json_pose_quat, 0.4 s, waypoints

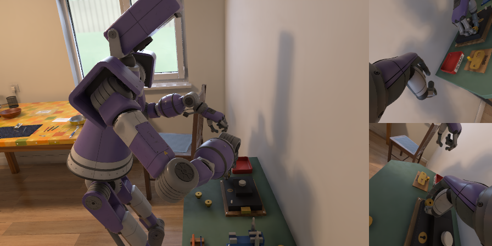R 406 -28 59, 0 -1 -100, 23 97 -1, 18, tips 16 31 124, 24 63 125, 6 63 125, -10 42 56. L 418 238 125, 34 4 -94, -77 59 -25, 9, tips 17 -30 106, 18 -64 107, 6 -44 74, -10 -40 66. Base. Camera 266 -961 686, -2 92 -38, 100 -1 -6
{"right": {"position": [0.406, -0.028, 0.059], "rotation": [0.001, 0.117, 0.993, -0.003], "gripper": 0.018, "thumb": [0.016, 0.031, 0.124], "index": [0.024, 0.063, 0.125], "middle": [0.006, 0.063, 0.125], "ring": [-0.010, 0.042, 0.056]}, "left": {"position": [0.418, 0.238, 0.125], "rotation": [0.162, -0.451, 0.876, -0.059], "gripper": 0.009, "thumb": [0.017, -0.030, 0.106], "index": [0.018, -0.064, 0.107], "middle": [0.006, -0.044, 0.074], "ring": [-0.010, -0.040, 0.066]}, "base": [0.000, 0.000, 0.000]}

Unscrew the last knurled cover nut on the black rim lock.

{"right": {"position": [0.407, -0.027, 0.059], "rotation": [0.001, -0.326, 0.945, 0.001], "gripper": 0.002, "thumb": [0.017, 0.051, 0.117], "index": [0.022, 0.054, 0.122], "middle": [0.006, 0.054, 0.122]}, "left": {"thumb": [0.018, -0.029, 0.106], "index": [0.018, -0.064, 0.108], "ring": [-0.010, -0.040, 0.065]}, "base": [-0.001, 0.000, 0.000]}
